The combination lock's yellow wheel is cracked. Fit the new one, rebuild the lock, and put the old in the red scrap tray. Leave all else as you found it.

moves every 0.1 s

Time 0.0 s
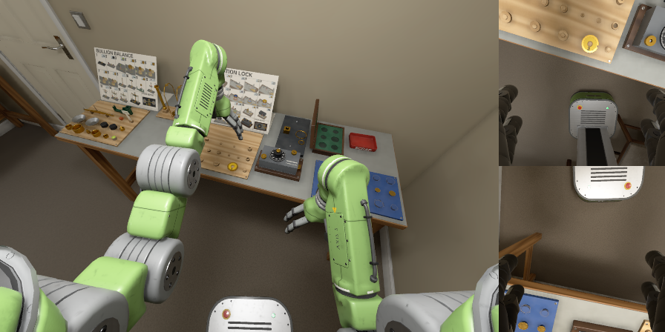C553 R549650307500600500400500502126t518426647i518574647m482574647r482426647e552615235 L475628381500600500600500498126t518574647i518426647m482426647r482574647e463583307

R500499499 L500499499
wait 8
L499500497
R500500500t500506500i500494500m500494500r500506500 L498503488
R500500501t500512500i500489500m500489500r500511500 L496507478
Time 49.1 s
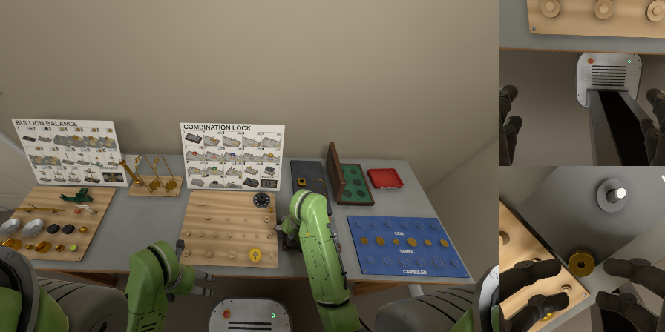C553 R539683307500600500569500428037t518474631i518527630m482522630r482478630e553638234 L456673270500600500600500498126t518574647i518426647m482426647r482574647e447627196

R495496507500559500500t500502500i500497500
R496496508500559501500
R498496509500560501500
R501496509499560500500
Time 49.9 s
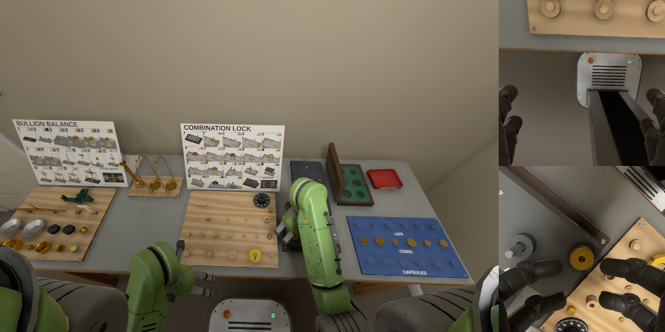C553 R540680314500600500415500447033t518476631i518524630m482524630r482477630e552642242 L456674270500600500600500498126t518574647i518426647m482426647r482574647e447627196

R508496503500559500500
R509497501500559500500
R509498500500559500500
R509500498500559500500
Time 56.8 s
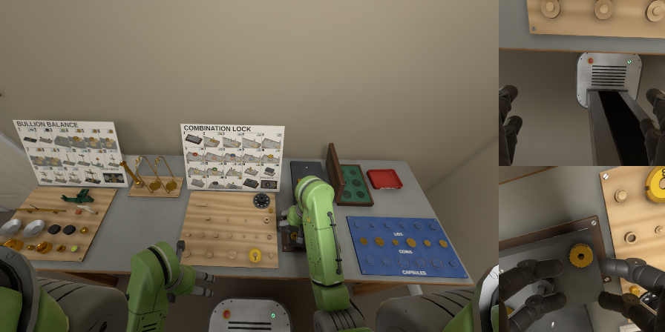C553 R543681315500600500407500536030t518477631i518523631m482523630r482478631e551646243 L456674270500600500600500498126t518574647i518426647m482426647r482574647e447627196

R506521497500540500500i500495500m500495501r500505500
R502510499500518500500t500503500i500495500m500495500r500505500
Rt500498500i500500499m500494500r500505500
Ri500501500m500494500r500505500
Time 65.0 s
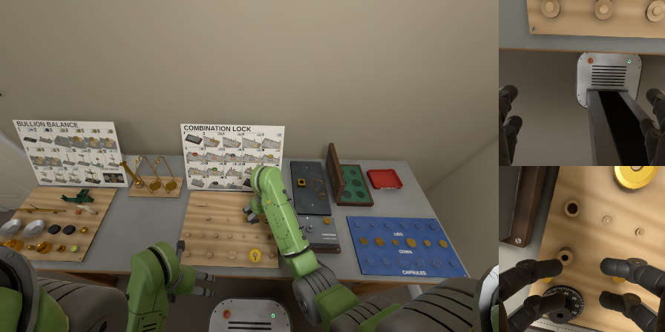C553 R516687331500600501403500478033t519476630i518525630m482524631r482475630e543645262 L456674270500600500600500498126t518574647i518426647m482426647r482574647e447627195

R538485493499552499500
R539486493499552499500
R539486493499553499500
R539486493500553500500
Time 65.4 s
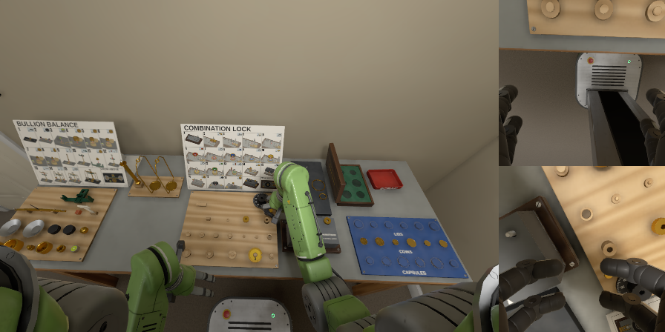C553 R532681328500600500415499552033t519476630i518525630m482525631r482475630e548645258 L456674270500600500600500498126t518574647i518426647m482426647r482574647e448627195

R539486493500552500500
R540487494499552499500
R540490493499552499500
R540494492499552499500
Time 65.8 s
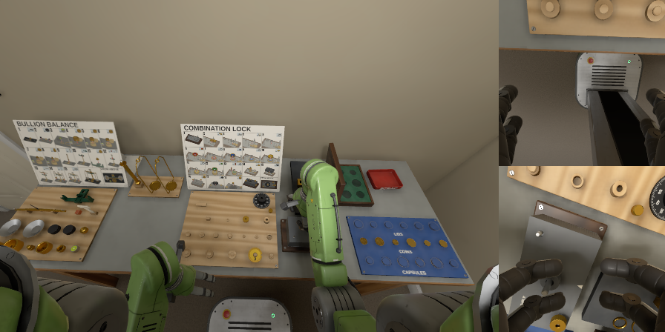C553 R549676325499600500477500597033t519476630i518525630m482525631r482475630e551642254 L456674270500600500600500498126t518574647i518426647m482426647r482574647e447627196

R541498492500552499500
R541500493500551499500
R540501494500551500500
R537502493500551500500
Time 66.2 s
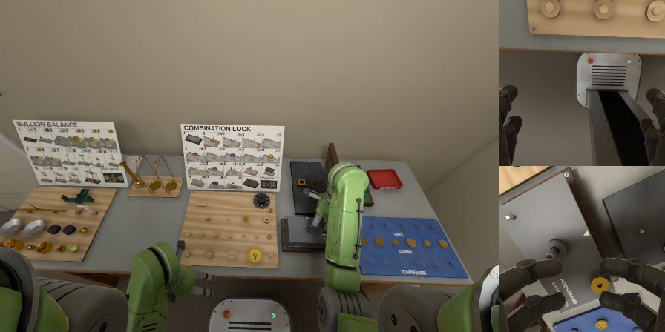C553 R567676322499600500552500586033t519476630i518525630m482525631r482475630e553641252 L456674270500600500600500498126t518574647i518426647m482426647r482574647e447627195

R533502494500549499500
R524501496499542499500
R516501497499532499500
R507500498500517499500
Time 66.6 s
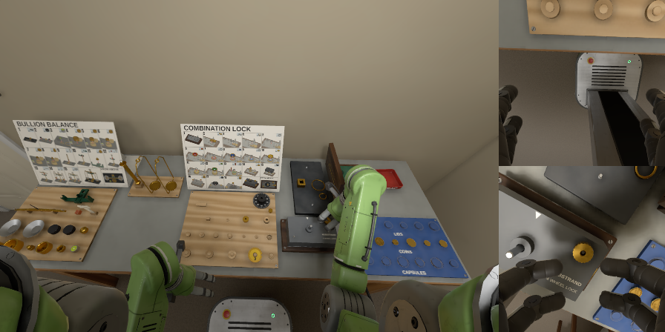C553 R576677321499600500589501545033t519476630i518525630m482525631r482475630e555642253 L456674270500600500600500498126t518574647i518426647m482426647r482574647e447627195

R502500499
hold
hold
R499502500
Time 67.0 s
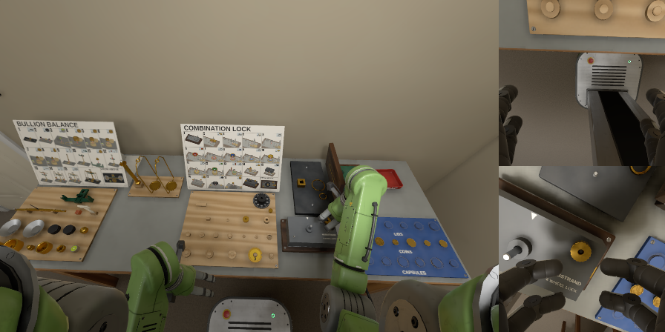C553 R576677321500600500590500544033t519476630i518525630m482525631r482475630e555642253 L456674270500600500600500498126t518574647i518426647m482426647r482574647e447627196

R499506500
R500514500
R500521500
R500520500
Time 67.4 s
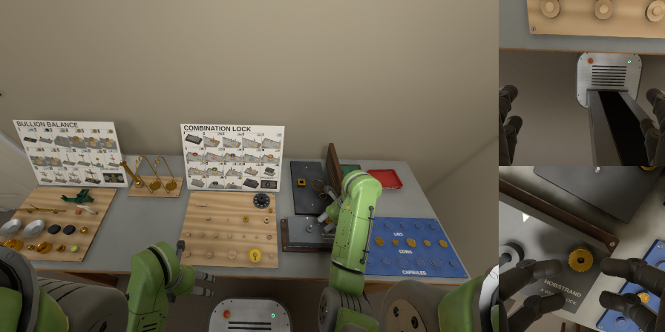C553 R576684321500600500590500544033t519476630i518525630m482525631r482475630e555645252 L456674270500600500600500498126t518574647i518426647m482426647r482574647e447627195

R499515500t500503500i500497500m500497500r500503500
R499508499t500505500i500495500m500495500r500505500
R500503499m500495500
Rt500503500i500495500m500495500r500505500
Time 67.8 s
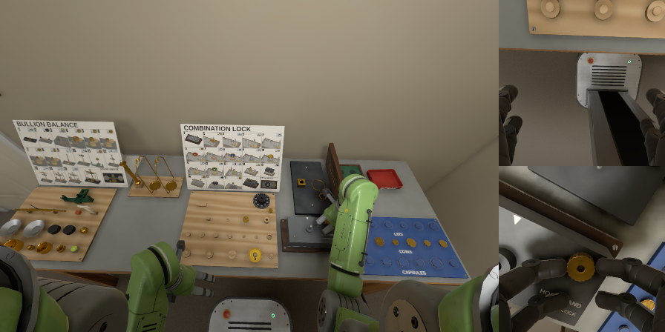C553 R576687321500600500590500544024t519480630i518520630m482520631r482480630e555647251 L456674270500600500600500498126t518574647i518426647m482426647r482574647e447627195

Rt500499500i500495500m500495500r500505500
Rt500498500i500499500m500499500r500501500
Rt500501499i500496498m500496498r500503498
Rt500505497i500491495m500492495r500507496
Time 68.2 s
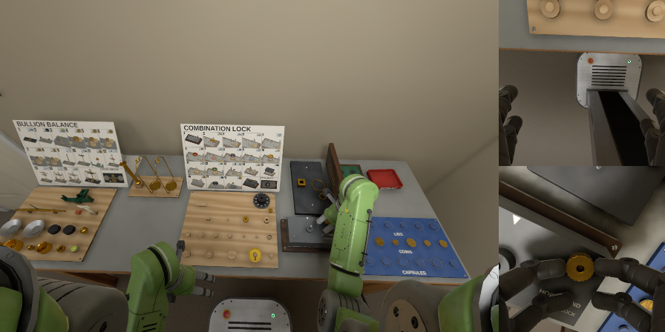C553 R576687321500600500590500544022t519480630i518518630m482516630r482484629e554647251 L456674270500600500600500498126t518574647i518426647m482426647r482574647e447627195

R499500499t500507496i500489494m500489494r500510494
Rm500493496r500508496
Rt500509497i500487494m500494498r500507498
R500499500500496500500m500496500
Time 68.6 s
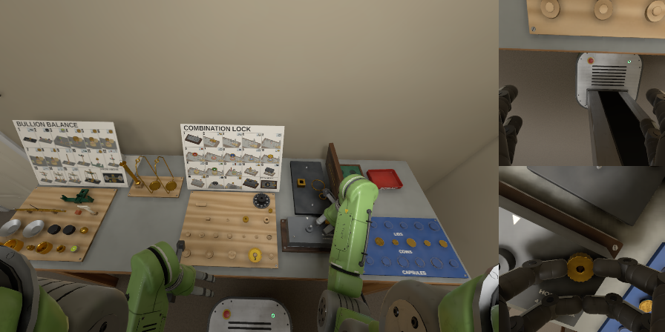C553 R576687321500600500589500545020t519481630i518517630m482507625r482493625e554647251 L456674270500600500600500498126t518574647i518426647m482426647r482574647e447627195

R502499502500476500500i500486494r500503500
R505499504500454500500i500487495m500498500r500502500
R505500506500443500500t500506498i500490496m500501501r500499501
R504500508500440500500t500504499i500492497m500503502r500497502
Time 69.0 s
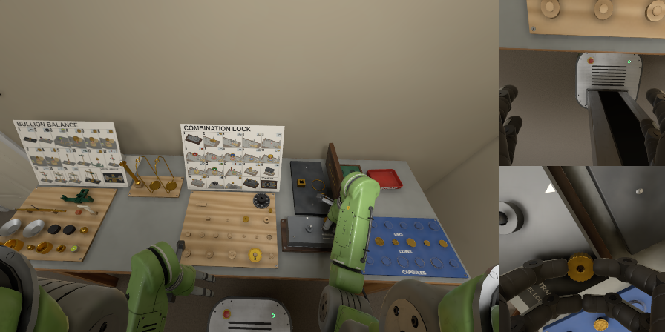C553 R578687323500600500542500591020t519482630i518517630m482507627r482492627e555646253 L456674270500600500600500498126t518574647i518426647m482426647r482574647e447627196

R502500508500440500500t500503499i500494498m500504502r500496502
R501500508501440500500t500503499i500495498m500504502r500496502
R498500508501440500500t500502499i500496498m500504501r500496501
R497500508500441499500m500503501r500497501
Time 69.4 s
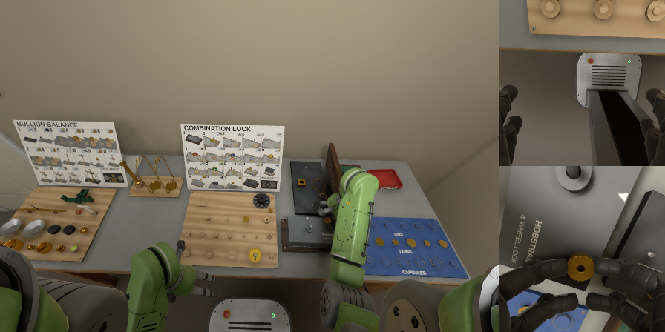C553 R578687327500600500455500589021t519481631i518517631m482512629r482488629e556643255 L456674270500600500600500498126t518574647i518426647m482426647r482574647e447627195

R495500507500441499500i500496499
R493500506500440500500t500503499i500494498m500499500r500501500
R492500504500440500500t500506498i500491496m500495498r500504498
R492500502500441500500t500507497i500489495m500494497r500506497
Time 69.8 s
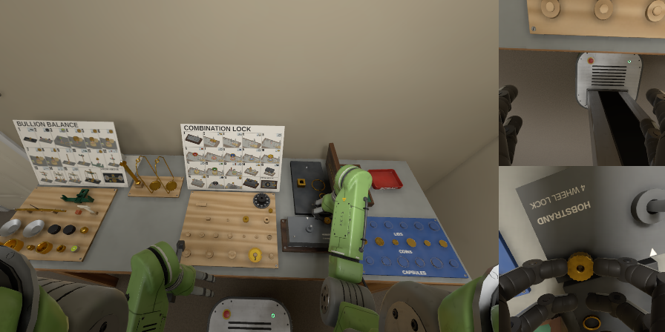C553 R575687329500600500402500521020t519481631i518517630m482510628r482489628e556641257 L456674270500600500600500498126t518574647i518426647m482426647r482574647e447627196

R492500500500441500500e498491496 Le500501500
R491500499500441501500t500505497i500491496m500499499r500502499
R492500497501440501500t500504498i500492497m500501501r500499501
R493500495501440500500t500503499i500493498m500503502r500497502
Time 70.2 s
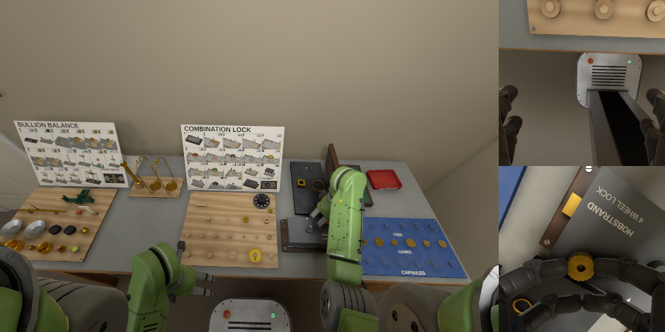C553 R572688329500600500416500446020t519482630i518517630m482508627r482492627e555639255 L456675270500600500600500498126t518574647i518426647m482426647r482574647e447628196

R494499493500441500500i500494498m500503502r500496502
R496500493500441500500t500502499i500495498m500503501
R498500492500440500500t500502499m500503501r500497501
R499500492500444500500t500501500i500496499
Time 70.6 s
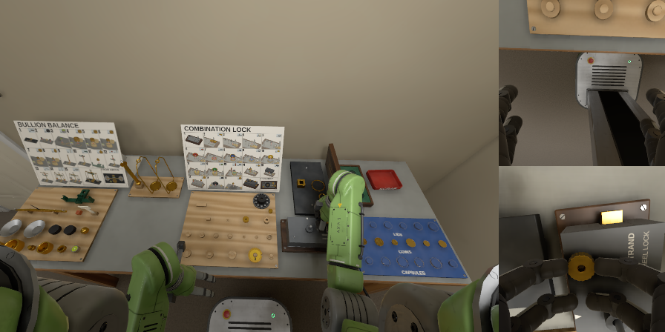C553 R570688325500600500499500400021t519481630i518518631m482511629r482488629e554636251 L456675270500600500600500498126t518574647i518426647m482426647r482574647e447628196

R500499495500465500500i500498500m500499500r500501500
Rt500499500i500500501
Rt500499500i500501500m500500499r500500499
R500499501500504500500t500498500i500502500m500502500r500498500
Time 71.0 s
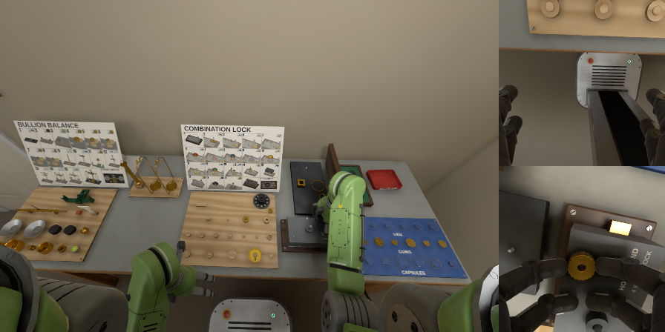C553 R570687324500600500519500402023t519480631i518519632m482511629r482489629e553635250 L456675270500600500600500498126t518574647i518426647m482426647r482574647e447628196

R500493504500525500500t500497500i500502499m500503500r500497500
R500488507500547500500t500495500i500505499m500508501r500492501
R502491508500557500500i500506499m500510501r500490501
R504497508500559500500i500503499m500509501r500492501
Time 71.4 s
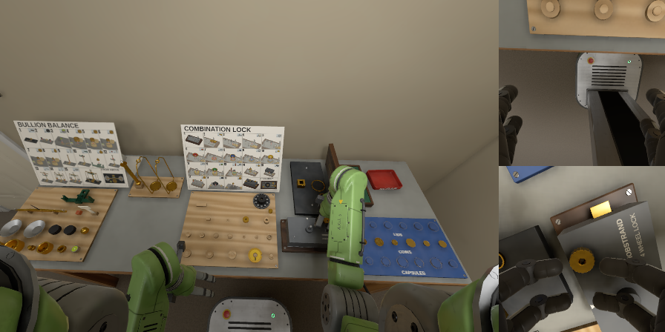C553 R570684327500600500463500407032t519476631i518524631m482518629r482481629e554636253 L456675270500600500600500498126t518574647i518426647m482426647r482574647e447628196

R505500507500560500500t500500499m500506501r500495501
R507501506500559500500t500501500i500499500
R508502503500559501500
R509503501500559500500
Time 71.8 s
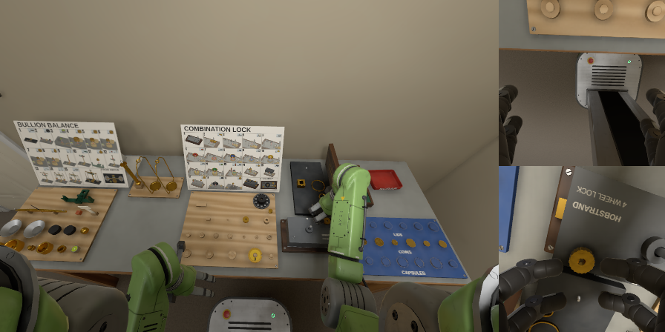C553 R573685329500600500404500471033t519476631i518524631m482523630r482477630e555639256 L456675270500600500600500498126t518574647i518426647m482426647r482574647e447628195

R509503499500560500500
R508502498500560500500
R508501496500559500500
R507502494500559500500
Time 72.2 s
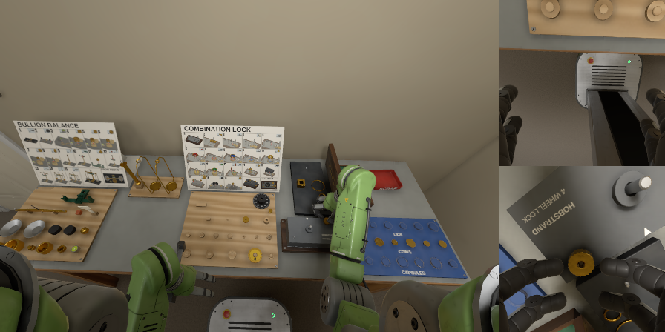C553 R577686328500600500424500565032t519476631i518524631m482524630r482477630e556642257 L456675270500600500600500498126t518574647i518426647m482426647r482574647e447628195

R506502493500559500500
R504502492500559500500
R502502491500559500500
R500503490500559500500
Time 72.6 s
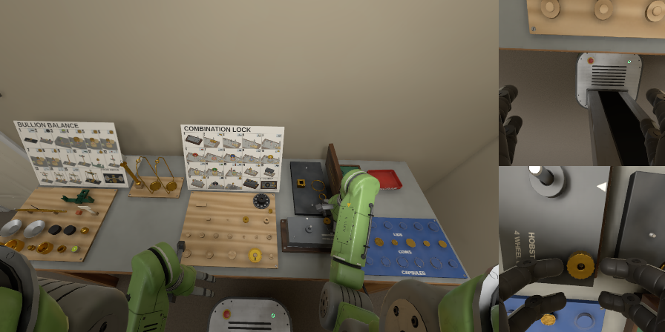C553 R578687325500600500503500600032t519476631i518524631m482524630r482477630e556645255 L456675270500600500600500498126t518574647i518426647m482426647r482574647e447628195

R498502491500560500500
R496502492500560500500t500504499i500497500m500498500r500502500
R494501492500559500500t500506499i500495500m500495500r500504500
R494501493500555500500t500505500i500495500r500504500
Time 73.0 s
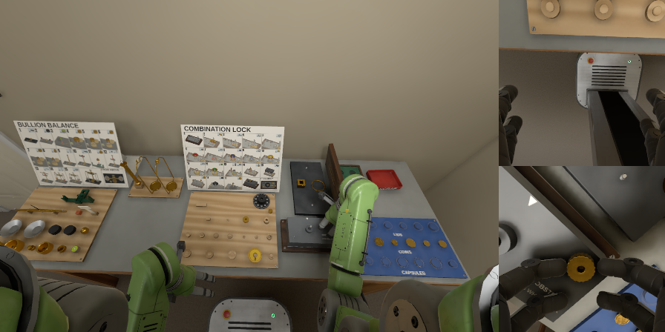C553 R577688321500600500579500561025t519481630i518521631m482521630r482479630e555647251 L456675270500600500600500498126t518574647i518426647m482426647r482574647e447628196

R496500496500535500500i500495500m500495500r500504500
Rt500497500i500495500m500495500r500504500
R500500500t500498500i500499500m500499501r500502501
Rt500502498i500495497m500497498r500503498
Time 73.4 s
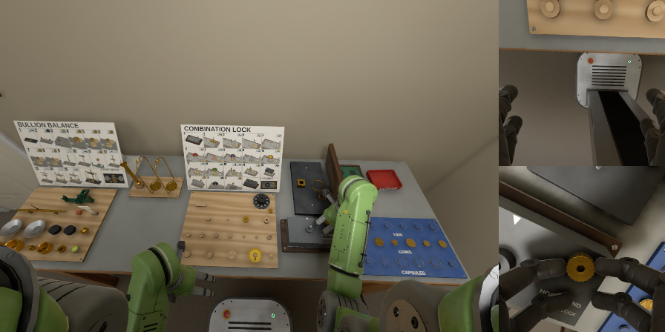C553 R576688321500600500590500544024t519479631i518518631m482517631r482483631e554648250 L456675270500600500600500498126t518574647i518426647m482426647r482574647e447628195

Rt500506497i500491495m500493496r500507496
Rt500508496i500488493m500490494r500510494
R499499499500500500500i500489494r500508496
Rt500509497i500487494m500494498r500506498
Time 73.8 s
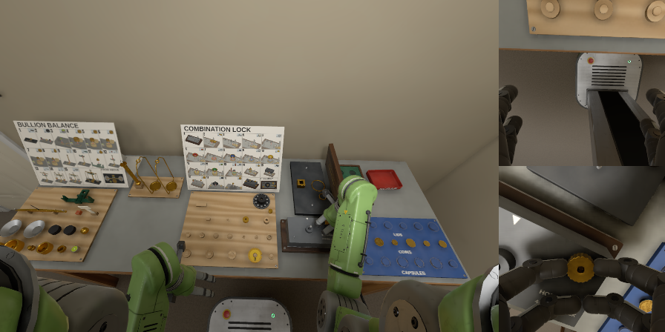C553 R576688321500600500590500544020t519481629i518517630m482508625r482491625e554648250 L456675270500600500600500498126t518574647i518426647m482426647r482574647e447628195

R500499500500496500500i500486494
R503499502500476500500r500502500
R505499504500453500500t499507497i500488495m500499501r500501501
R505499506500442500500t499506497i500490496m500501501r500499501
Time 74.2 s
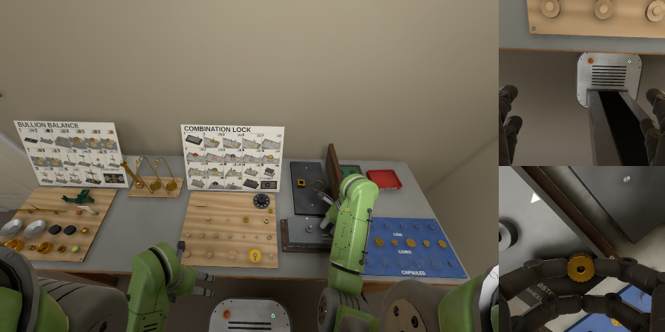C553 R578688322500600500560500580020t518482631i518517631m482507626r482493626e555647252 L456675270500600500600500498126t518574647i518426647m482426647r482574647e447628196

R504500508500441500500t500504498i500492497m500503502r500497502
R503500508500441500500t500503498i500494497m500505502r500495502
R501500508500440500500i500495498m500505502r500495502
R498500508500440500500t500503499i500496499m500504502r500496502
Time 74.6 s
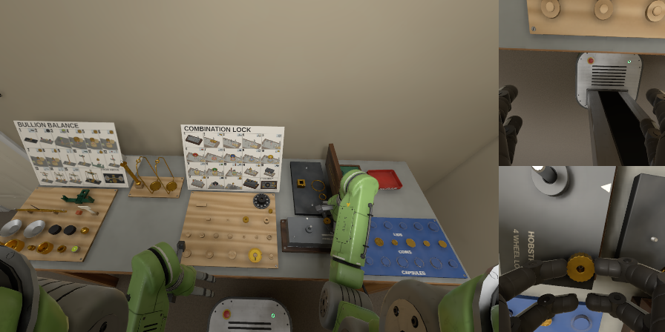C553 R578688326500600500476500597020t518481630i518517631m482511628r482488628e556645255 L456675270500600500600500498126t518574647i518426647m482426647r482574647e447628195

R497500508500440500500
R495500507500441500500t500504499i500493498m500499500r500501500
R493500506501441500500t500505498i500492497m500498499r500502499
R492500504501441500500i500492496m500497498r500503498
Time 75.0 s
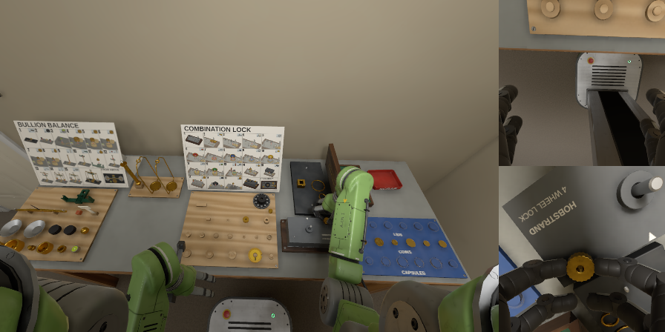C553 R576688329500600500410500543020t518481631i518517631m482511629r482488629e556643257 L456675270500600500600500498126t518574647i518426647m482426647r482574647e447628196

R492500502500440500500r500502499
R491500500500440500500
R491500499500440500500r500501500
R492499497500441500500i500492497
